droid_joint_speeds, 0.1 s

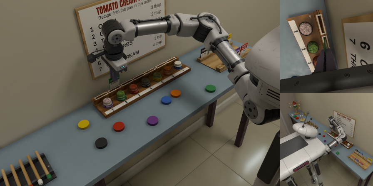R joints 19 111 -79 94 97 -95 166, 728 262 829, 26 0 -97, 97 0 26, 3. Torso joints 363. Base. Camera 16 618 1379, 65 -43 -63, -61 -79 -8

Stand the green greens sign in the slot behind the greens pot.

[0.00, -0.06, -0.05, 0.03, -0.07, 0.05, 0.01, 0.95, 0.000, 0.000, 0.000, 0.00]
